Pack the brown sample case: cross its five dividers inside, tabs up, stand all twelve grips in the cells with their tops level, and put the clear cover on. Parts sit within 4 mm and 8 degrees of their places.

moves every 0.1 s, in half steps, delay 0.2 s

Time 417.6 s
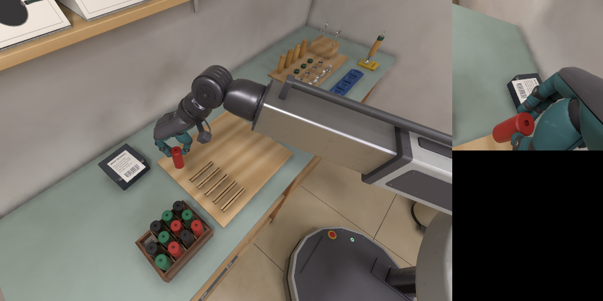C554 R463613330500600501400500502022t515527622i524565623m506565623r492528565l483531557e515566326

R463498399499498502500
R461498398499496502500
R462498401
R462500401
R464506406500498500500
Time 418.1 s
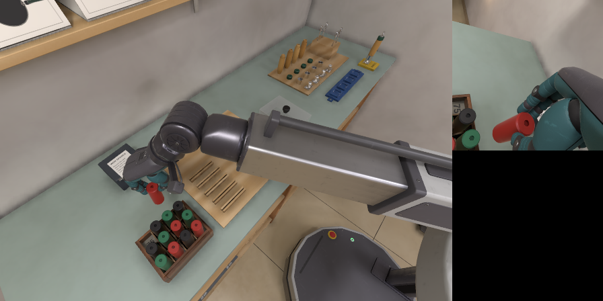C554 R451613301500600501400500499022t515527622i524565623m506565623r492528565l483531557e503566300

R469514418
R481526451497498501500
R494536485
R501528503
hold
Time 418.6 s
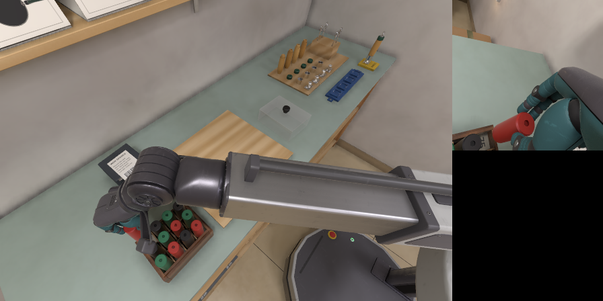C554 R445618283500600500400500498022t515527622i524565623m506565623r492528565l483531557e497571285

hold
hold
R495514503503500497500
R491532501506500494500
R493546502
R499552504501500496500
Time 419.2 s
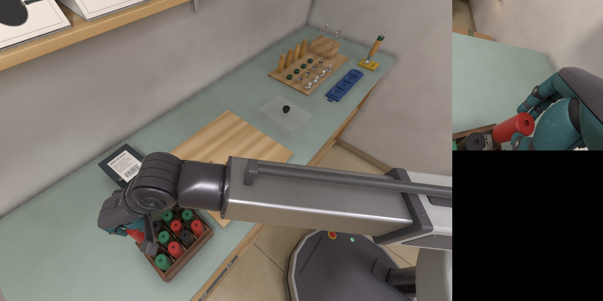C554 R444621284501600501400501498022t515527622i524565623m506565623r492528565l483531557e496574285

R501546504
R501540503500500500500
R499536502
R502536501
R501536503
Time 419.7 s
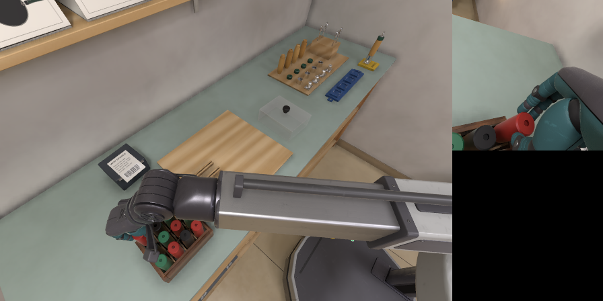C554 R444633284503600503400503498022t515527622i524565623m506565623r492528565l483531557e495584285

R501530503
R499518502t502515496i499493499m499491497r499501498
hold
hold
R501500503
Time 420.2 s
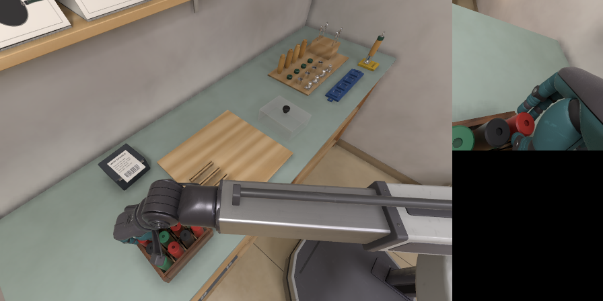C554 R443641284503600503400503498022t515527622i524565623m506565623r492528564l483531557e495589284

Rt501510497i499495499m500494498r500500499
Rt500503499i500498500m500498499
R499500502500502500500t500499500i500501500m500501500r500499500l501500500
Rr499500500l501500500
Rt500499500i500501500m500501500r500500499l500500501
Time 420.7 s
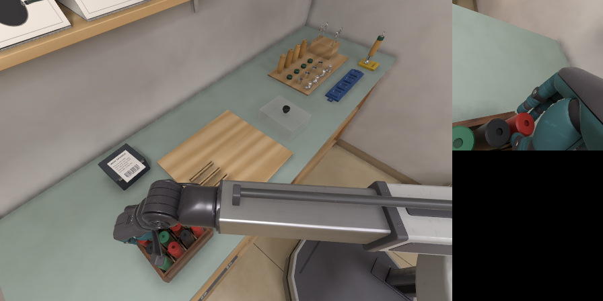C554 R444641284503600503400503498024t515527622i524565623m505565623r492529564l483531557e495589284

R501500503i500502500m500501500r500501500l500500501
Rt500497500i500504500m500503500l500500501
Ri500503500l501500500
Rt500498500i500503500r500500501l500500501
R499496502t500501500i500501499r500501506l500499505
R501474503t500498500i500504499m501504499r499501507l500501509
R503452505t500494500i500506499m501507499r499501505l500500506
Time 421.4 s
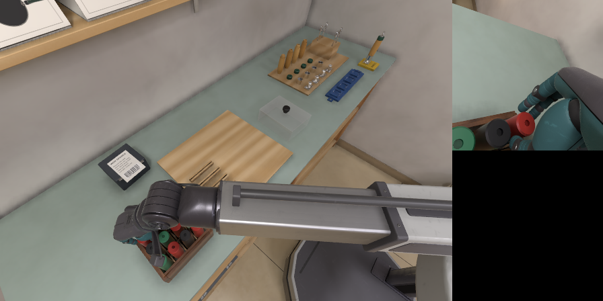C554 R443641284503600503400503499031t515523622i524570623m505569623r492529567l483531558e495589284

R516442520i500507500m501508500r500501503l500501504
R532444536r500501503l500501502
R554464558500502500500r500501503l500501502
R567486577r500501503l500501502
R576498587498502499500r500501503l500501505
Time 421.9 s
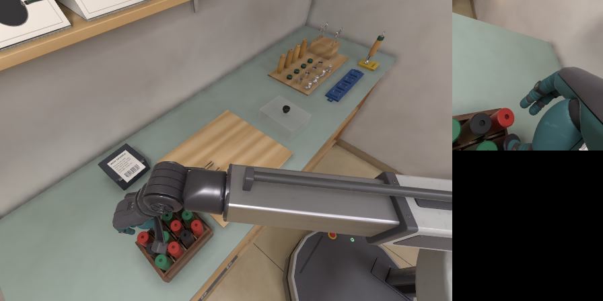C554 R448629288503600503400503499044t515518622i524577623m506577623r492531574l482531565e498580287

R578500588498502499500r500500503l500501505
R578500588500502500500
R578500588500502500500
R578500588l500500501
R576500587500502500500
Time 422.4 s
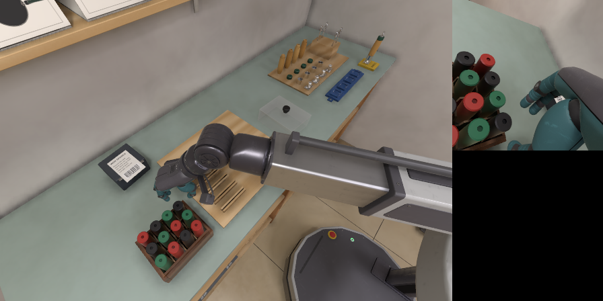C554 R468628310502600502400502501045t515517622i524577623m506578623r492531578l482532570e517579304

R576500587
R576500587500502500500
R576500587
R578500588501502498500
R578500588
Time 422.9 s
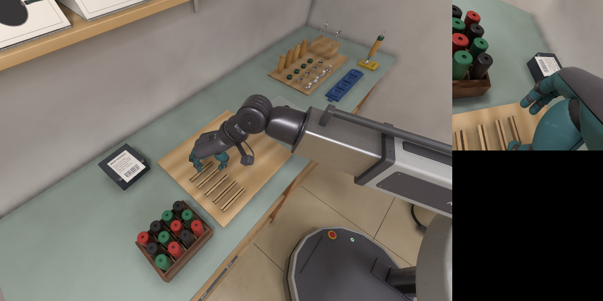C554 R488628332501600502400501502045t515517622i524577623m506578623r492531579l482532570e536580322

R577500585500502500500
R578500588
R577500585498502499500
R578500588
R578500588501502498500
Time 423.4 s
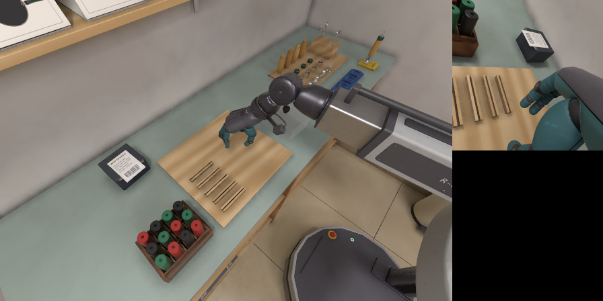C554 R509628354501600501400501503045t515517622i524577623m506578623r492531579l482532570e554580339

R578500588501504498500
R577500585
R576500587500502500500
R576502587
R576502587500502500500
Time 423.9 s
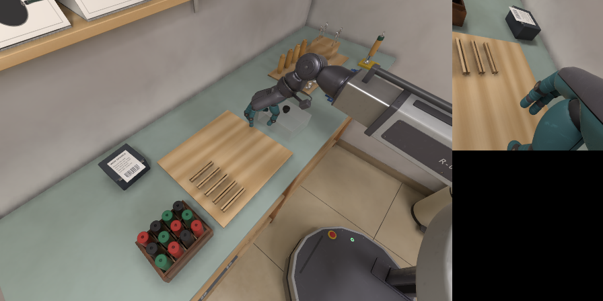C554 R529628376501600501400501505045t515517622i524577623m506578623r492531579l482532570e572580357

R577504585
R577506585
R577512585501502498500
R572524581
R564536572500502500500
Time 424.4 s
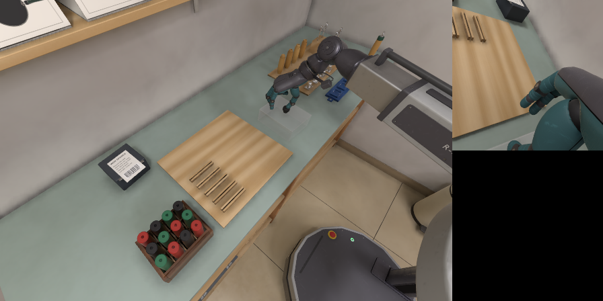C554 R552629400500600500400500507045t515517622i524577623m506578623r492531579l482532570e591581380

R545542553500502500500
R523542527
R507528511
hold
hold
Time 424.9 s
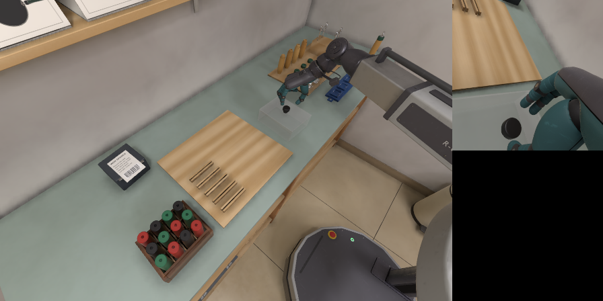C554 R562639411499600500400499508045t515517622i524577623m506578623r492531579l482532570e600589389

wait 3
R498500499
hold
R498502499
hold
hold
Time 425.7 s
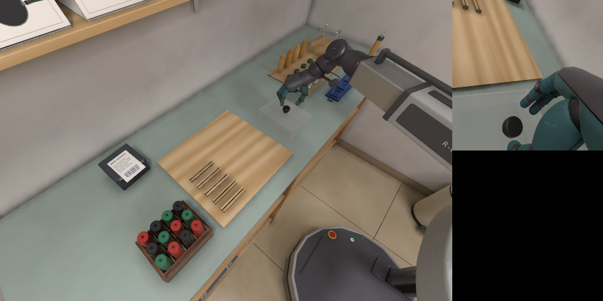C554 R562639411500600501400500508045t515517622i524577623m506578623r492531579l482532570e599589389

R498520499t500501500i500498500m500497500
R496540499t500505500i500495500m500494500
R497540501t500508500i500491500m500491500
R499526502t500511500i500489500m500489500
R500510500t500510500i500493500m500494500
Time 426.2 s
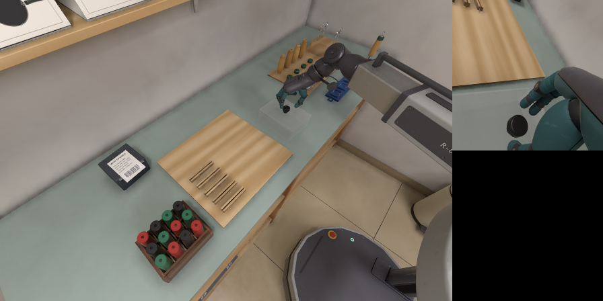C554 R562643411500600500400500508042t515518622i524576623m506575623r492531579l482532570e599592389

Rt500508500i500495500m500500499
Rt500499500m500498499
Rt501505498i499496499m500493498r500500498l501500499
R497502501t502512495i498492498m499489497r500499496l501499496
Rm499492498l502499496
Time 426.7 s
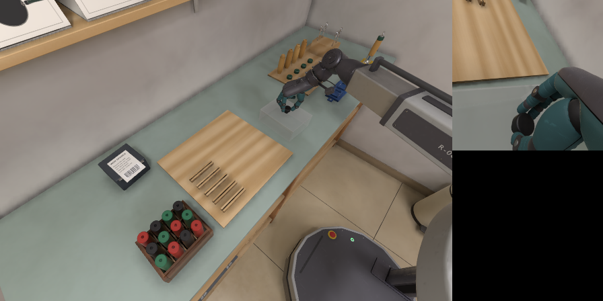C554 R562646411500600500400500508024t514527622i524566623m507568623r492531579l482532570e599595389

Rt502514496m499492498r500499496l502499496
Rt502515496r500499496l501499496
Rt502516495i499493498r500498496
Ri499493499m500492497r500497497l501500498
Rr500497497
Rr500498497
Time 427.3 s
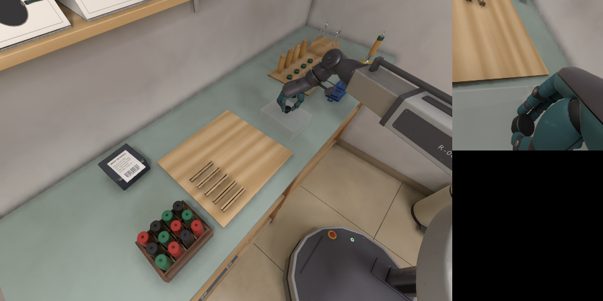C554 R561646411500600501400500508021t514528622i523563622m506565623r492529572l483531563e599595389

Rr500498496
hold
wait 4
R499478502
R499452502500504500500
R495422496500512500500
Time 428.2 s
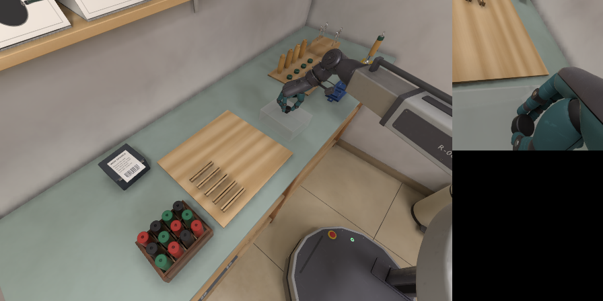C554 R561646411500600500400500508021t514528622i523563623m506565623r492526570l484531562e599595389

R489404488498520499500
R479398474500526500500
R469404462500528500500
R457418447500526500500
R446434435500526500500
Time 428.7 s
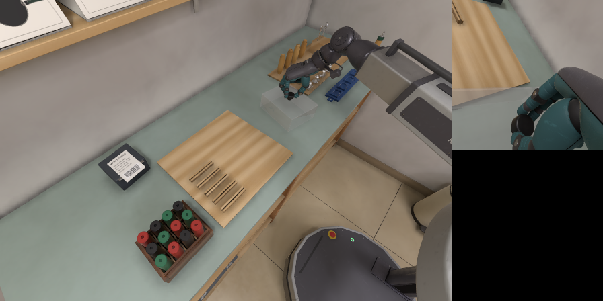C554 R559624407500600500403500523021t515528622i523563623m506565623r492526570l484531562e597579383

R439454424500526500500
R433470418500526500500
R431484417500526500500
R431492417499526502500
R431496416499526502500
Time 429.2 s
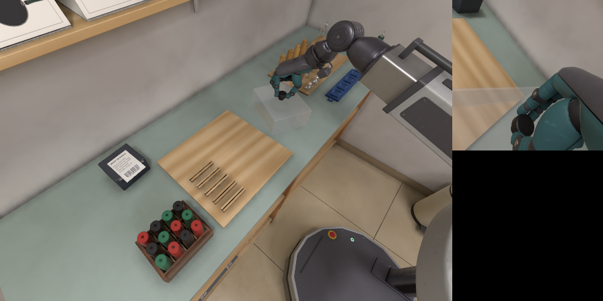C554 R541611386501600500412500548021t515528622i523563623m506565623r492526570l484531562e582566357

R430498415499526502500
R431500416499526502500
R430500415499526502500
R430498415500526500500
R429498417500526500500
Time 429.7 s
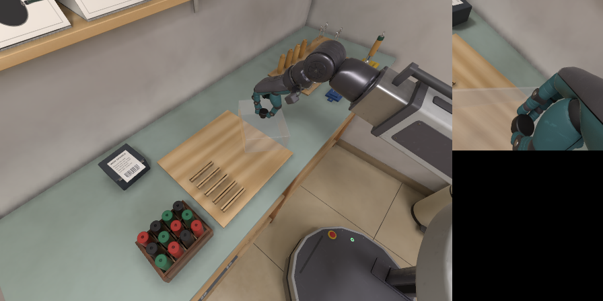C554 R525611366500600500425500566021t515528622i523563623m506565623r492526570l484531562e569566338

R431498417497526501500
R431498416497526501500
R433498418500526500500
R430498415500526500500
R431498417498526499500
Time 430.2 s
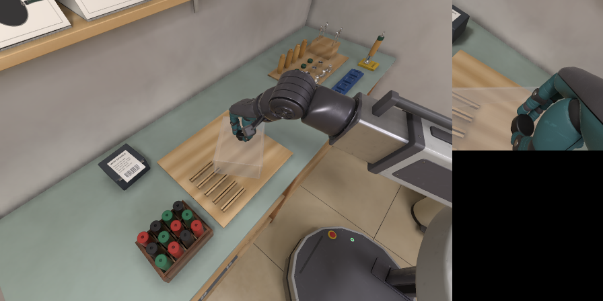C554 R507610344500600500443500582021t515528622i523563623m506565623r492526570l484531562e550565316

R433500418498526499500
R431500417497526501500
R431498417499526502500
R431498417500526500500
R431500417498526499500
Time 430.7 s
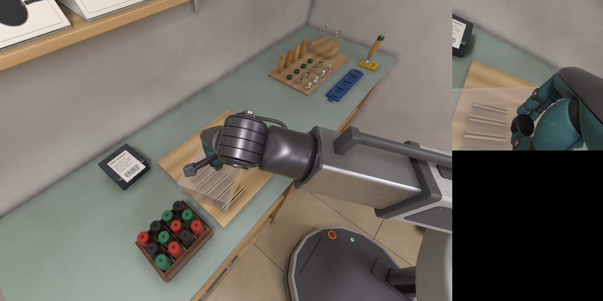C554 R488610321500600500464500593021t515528622i523563623m506565623r492526570l484531562e528565295

R431500417498526499500
R431500417500526500500
R433504418499524502500
R437508424497524501500
R452512443498518499500
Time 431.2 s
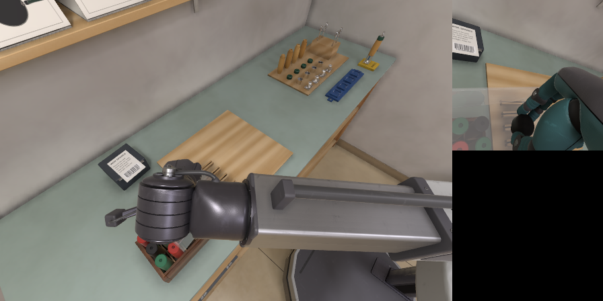C554 R470611299500600501488499599021t515528622i523563623m506565623r492526570l484531562e504565274

R470514464498512499500
R486508485
R497502497
R501498503500500500500
hold
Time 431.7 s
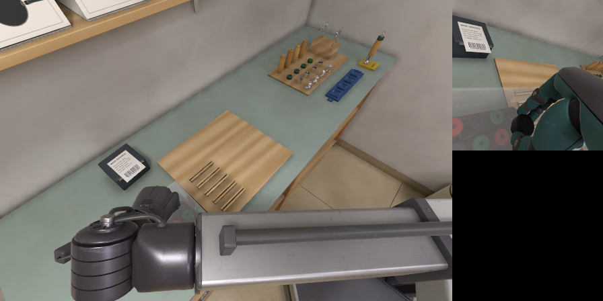C554 R460614288500600500500500600021t515528622i523563623m506565623r492526570l484531562e489567262

R499500502
R499514504501496498500
R497528503501494498500
R499540504
R499546502500498500500
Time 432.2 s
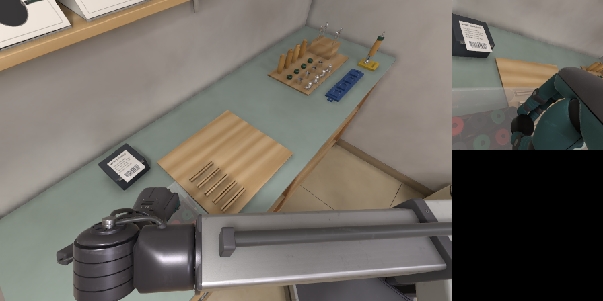C554 R460616288501600500498500600021t515528622i523563623m506565623r492526570l484531562e489568262

R501544503
R499536502
R499524502
R501518503
R501512503
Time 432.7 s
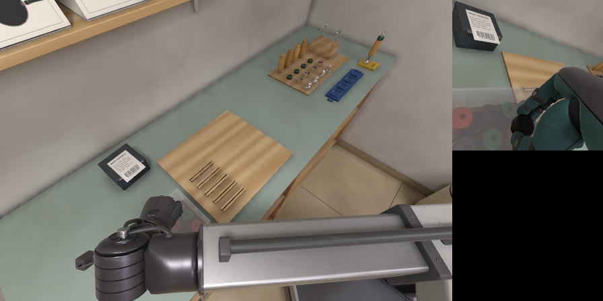C554 R460627288501600501497499600021t515528622i523563623m506565623r492526570l484531562e489578262

R501510503
R499510502
R499510502
R501510503
R501510503
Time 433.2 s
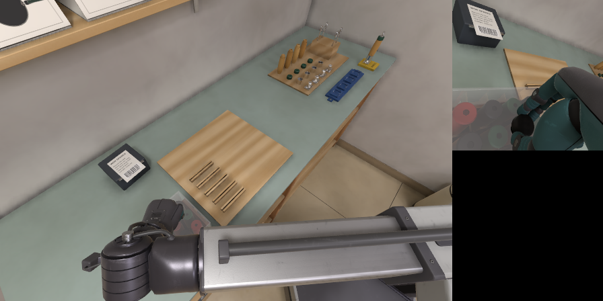C554 R460631288501600501497499600021t515528622i523563623m506565623r492526570l484531562e489581262

R501506503
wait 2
R499502502500502500500t501508498i499497500m500496499r500500499l500500501
Rt500499500i500501500m500501500r500500499l499500500
Rr500500499l501500500
Ri500501500m500501500r500500499l501500500
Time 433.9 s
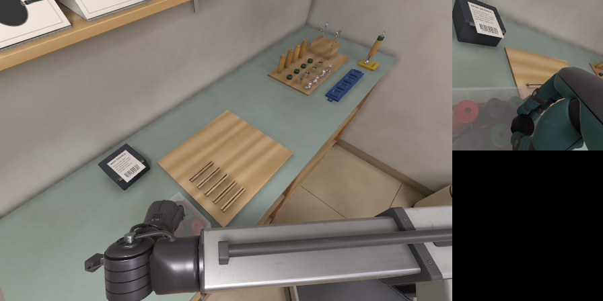C554 R460632288501600501497499600021t515528622i523563623m506565623r492526570l484531562e489583261

Rt500499500i500501500m500501500r500499500l501500500
R501500503i500501500m500501500r499500500
R501500503t500495500i500506500m500505500r500500501l500500501
Rt500492500i499508499m500509499r500501501l500500504
Rt500491500i500512499m500509499r500503505
Rt500495501i500508500m500506500r500503504l499501507
Rt500499500i501504500
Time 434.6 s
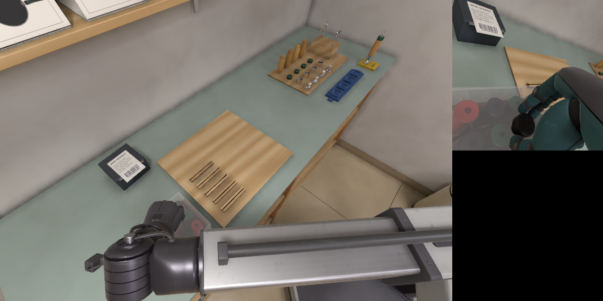C554 R460633288501600501498499600033t515522622i523570623m506571623r492526571l484530562e489583261

R501498504
Rr499501501l500501502
Rr499501501l500501502
R501500503l500501502
Rr500501501l500501502
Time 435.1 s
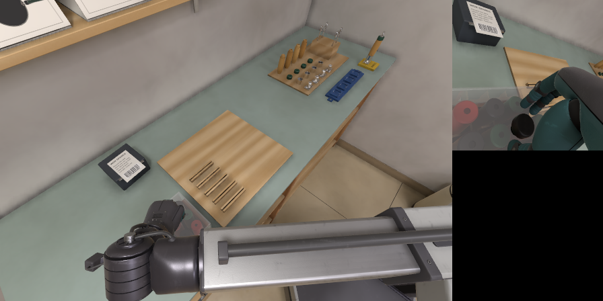C554 R460633288501600501498499600044t515518622i524577623m506577623r491530577l482532569e489583262

R501488503t500496500i500504500m500503500
R501466503t500493500i500507500m500507500r500501500
R499442496t500492500i500508500m500507500
R499420483i500505500
R501414465
R502420446
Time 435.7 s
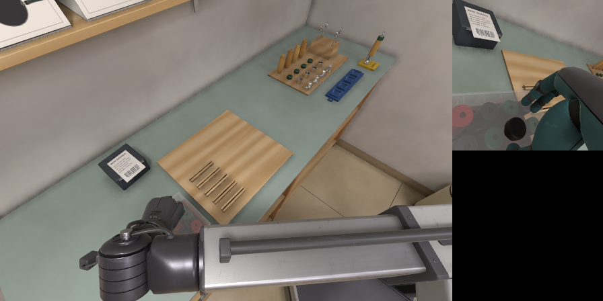C554 R460626288501600501498499600055t515513622i524583623m506583623r491531578l482532570e489578261

R502438439
R502460450
R501480471
R500492487
hold
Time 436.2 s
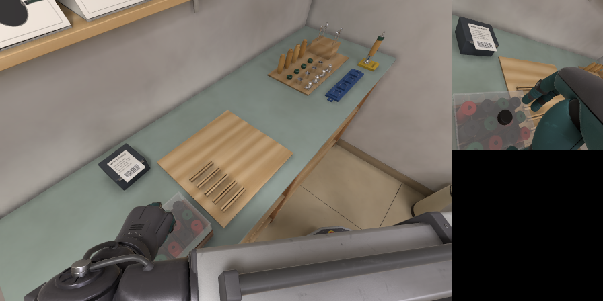C554 R461609275501600501498499600059t515510622i524585623m506585623r491531578l482532570e489563250

hold
hold
hold
hold
hold
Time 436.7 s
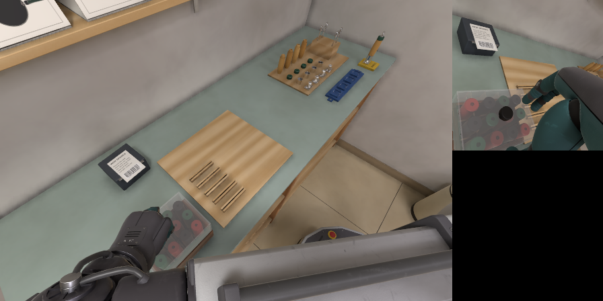C554 R461608273501600501498499600059t515510622i524585623m506585623r491531578l482532570e489562249

hold
hold
hold
hold
hold
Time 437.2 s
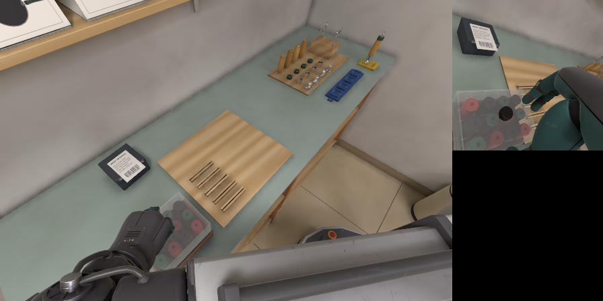C554 R461608273501600501498499600059t515510622i524585623m506585623r491531578l482532570e489562249

done
